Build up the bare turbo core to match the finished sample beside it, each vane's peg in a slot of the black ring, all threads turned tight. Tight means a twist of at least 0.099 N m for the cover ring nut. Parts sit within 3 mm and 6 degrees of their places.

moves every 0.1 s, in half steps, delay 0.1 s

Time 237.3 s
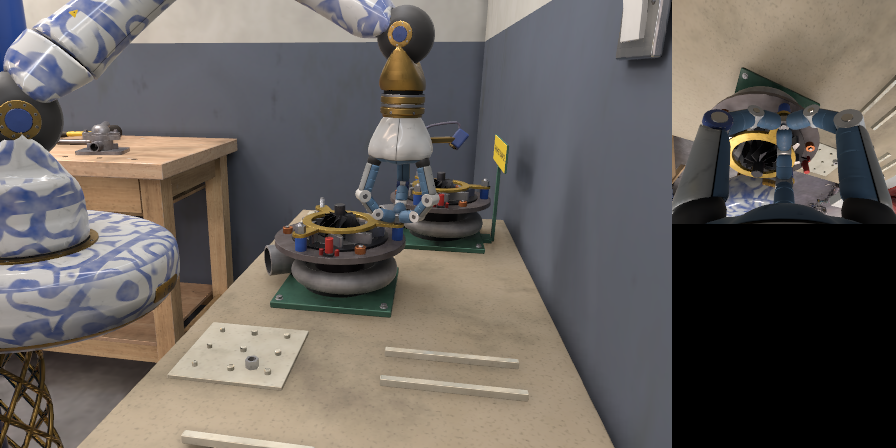C516 R522551429500600500454501411009t500487632i511506632m490506633e450456451

R500498500499612502500
R500500500500572500500
R500500500498528499500
hold
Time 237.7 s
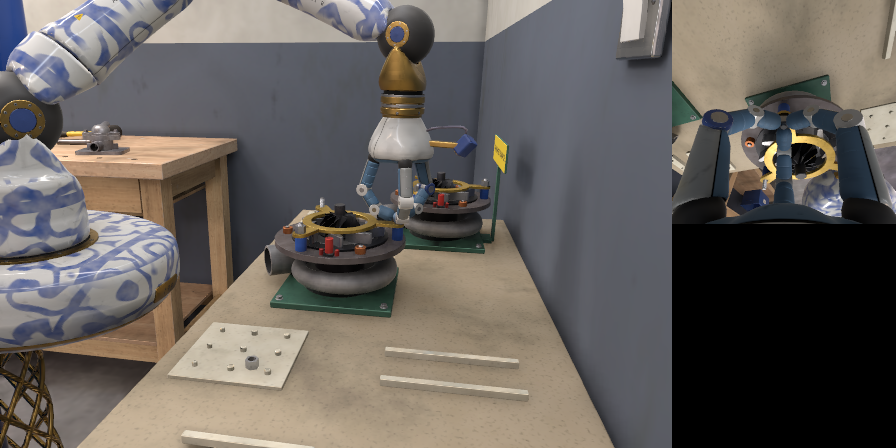C516 R522551429500600500415500448009t500487632i511506632m490506633e450460456

R500498500500500500500
Rt500503498i495498497m505496496
R500500500500496500500t500501499i498499499m502498499
R501500498500486500500t500499500i501500500m499500500
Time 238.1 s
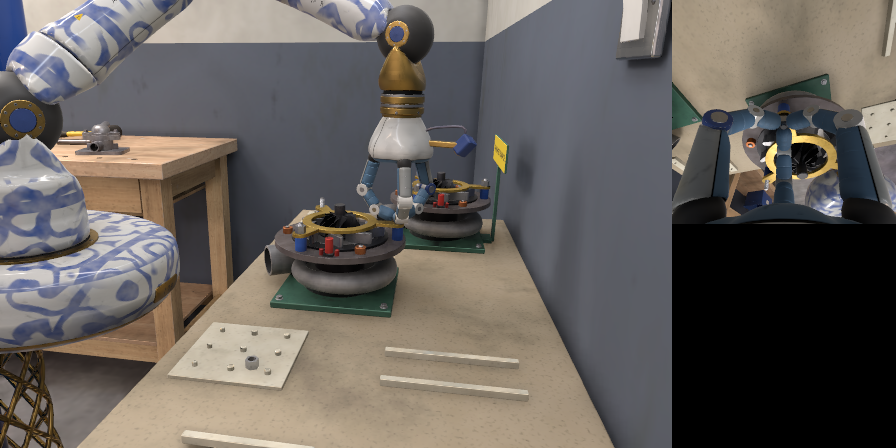C516 R522551429500600500415500447009t500487632i511506632m490506633e450460456

R501498498500462500500t500499500i501501500m499501500
R501500498500436500500t500498500i502501500m499501500
R500500500500412500500t500498500i502501500m499501500
R500500500500394500500t500497500i502501500m499501500
